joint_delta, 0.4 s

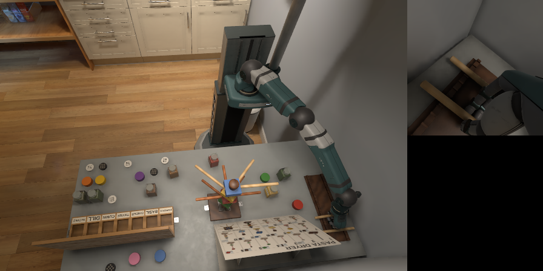R joints -23 80 37 44 25, 718 313 25, -33 13 -93, 94 4 -33, 8, tips 15 34 124, 21 57 126, 4 58 125. Torso joints 696. Base. Camera 843 -357 1115, -50 9 -86, 12 99 3

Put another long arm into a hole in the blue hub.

R499485513501500492t502518494i499487495m500495498 B500500500
